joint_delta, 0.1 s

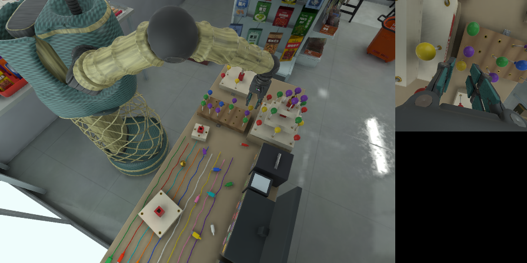R joints 133 26 25 93 -46 -55 -28, 810 -256 962, 1 0 -100, -85 53 -1, 35. Torso joints 604. Base. Camera 456 -845 1704, 6 51 -86, 100 -9 2

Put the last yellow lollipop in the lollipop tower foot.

R496500498501497505498500 B500500500
